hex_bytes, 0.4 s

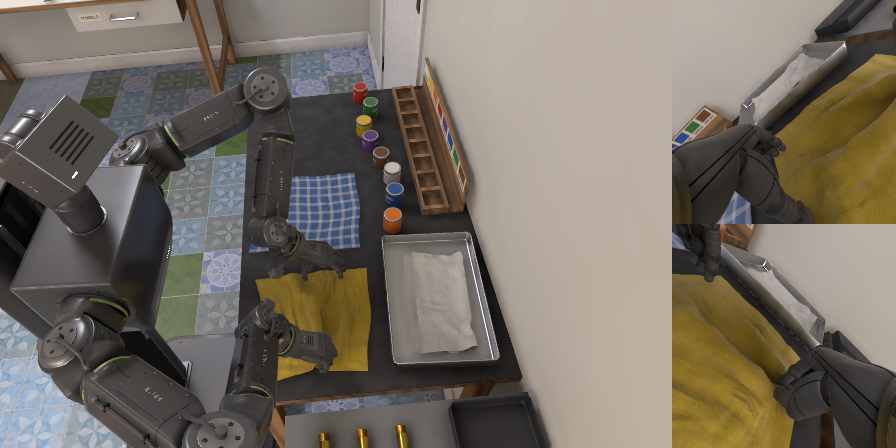R -87 983 412, 1 100 0, 100 -1 8, 0, tips 17 42 100, 19 50 107, 4 47 104, -11 41 102, -23 42 92. L -83 967 603, 2 100 0, -100 2 -8, 72, tips 13 3 105, 18 -81 105, 4 -82 105, -11 -82 102, -23 -83 89. Base. Camera 998, -4 79 62, 100 5 0

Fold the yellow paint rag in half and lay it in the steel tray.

800800800800800800FFF8008008008008008008008008008008008008008008008037F98538008008001B0800800800800800800800800800800800800800800800800800800
